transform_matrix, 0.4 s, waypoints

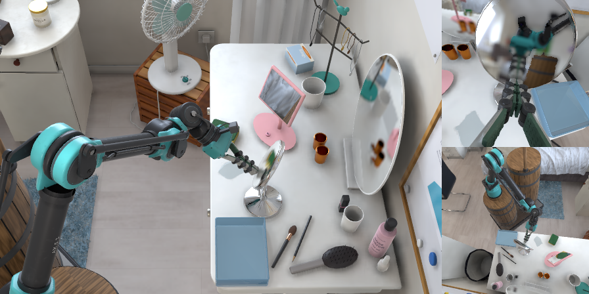R 301 670 164, 71 34 -61, 43 -90 0, 0. Camera 866 -72 1541, -40 43 -81, 72 70 2
matrix: 0.557 0.426 0.712 0.301 0.260 -0.905 0.338 0.670 0.789 -0.003 -0.615 0.164; gripper: 0.000

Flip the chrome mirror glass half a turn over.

matrix: 0.547 0.426 0.721 0.313 0.261 -0.905 0.337 0.675 0.795 0.004 -0.606 0.155
